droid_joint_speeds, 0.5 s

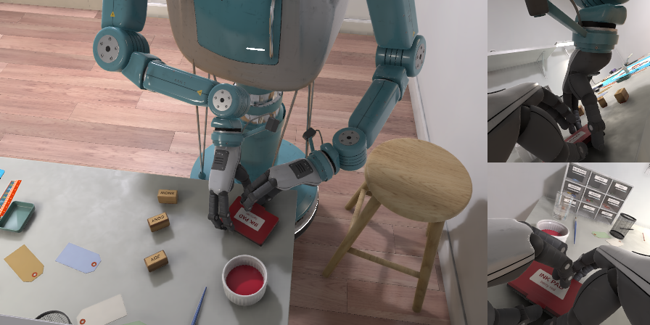R joints 47 1 -84 89 -5 -75 104, 430 133 20, 7 37 -92, 99 -13 2, 73, tips 15 4 124, 21 91 125, 4 92 125. L joints -14 20 -3 109 95 -29 -71, 410 157 38, 42 -52 -74, -70 33 -63, 33, tips 15 -22 124, 21 -70 125, 4 -70 125. Torso joints 233. Camera 901 338 755, -61 -25 -75, -40 92 1

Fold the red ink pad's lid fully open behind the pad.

[0.00, 0.00, 0.00, 0.00, 0.00, 0.00, 0.00, 0.53, 0.004, 0.061, -0.010, -0.001, -0.044, -0.003, 0.000, -0.022, -0.003, 0.00, 0.00, 0.00, 0.01, -0.01, 0.00, 0.02, 0.69, -0.002, -0.003, 0.000, 0.000, 0.000, 0.000, 0.000, 0.000, 0.000, 0.000]
